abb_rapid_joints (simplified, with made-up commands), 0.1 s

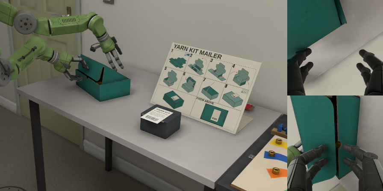R joints -44 -19 25 90 118 69 36, 510 17 105, 83 -1 -56, -56 1 -83, 35, tips 19 -26 147, 18 25 146, -18 25 147, -18 -25 147. L joints -14 27 22 46 151 74 53, 738 69 115, 55 0 -84, 44 85 29, 110, tips 18 63 147, 18 -63 147, -18 -62 147, -18 63 147. Torso joints 780. Base. Camera -132 -1353 642, 55 74 -40, 82 -58 5
T_ROB_R: MoveAbsJ [-44.4,-18.7,25.5,90.3,117.9,69.3,35.9], v10, fine, tool0;
T_ROB_R: g_MoveTo 34.7;
T_ROB_R: Set_thumb [18.5,-25.8,146.7];
T_ROB_R: Set_index [18.4,25.0,146.4];
T_ROB_R: Set_middle [-18.4,25.0,146.7];
T_ROB_R: Set_ring [-18.4,-25.5,146.5];
T_ROB_L: MoveAbsJ [-14.0,27.3,22.0,45.9,150.5,74.1,52.8], v10, fine, tool0;
T_ROB_L: g_MoveTo 109.9;
T_ROB_L: Set_thumb [18.4,63.1,146.8];
T_ROB_L: Set_index [18.4,-62.8,147.2];
T_ROB_L: Set_middle [-18.4,-62.4,146.8];
T_ROB_L: Set_ring [-18.4,62.6,146.9];
Set_torso [780.3];
Set_base [0.0,0.0,0.0];

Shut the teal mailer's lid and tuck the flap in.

T_ROB_R: MoveAbsJ [-44.0,-18.3,25.5,89.9,118.3,69.1,35.6], v20, fine, tool0;
T_ROB_R: g_MoveTo 34.2;
T_ROB_R: Set_thumb [18.5,-25.2,147.0];
T_ROB_R: Set_index [18.4,25.2,146.6];
T_ROB_R: Set_middle [-18.4,25.2,146.9];
T_ROB_R: Set_ring [-18.4,-29.4,147.3];
T_ROB_L: MoveAbsJ [-14.3,27.0,21.6,45.8,150.3,73.7,53.0], v80, fine, tool0;
T_ROB_L: g_MoveTo 125.5;
T_ROB_L: Set_index [18.4,-78.6,141.2];
T_ROB_L: Set_middle [-18.4,-62.0,146.7];
T_ROB_L: Set_ring [-18.4,62.2,146.6];
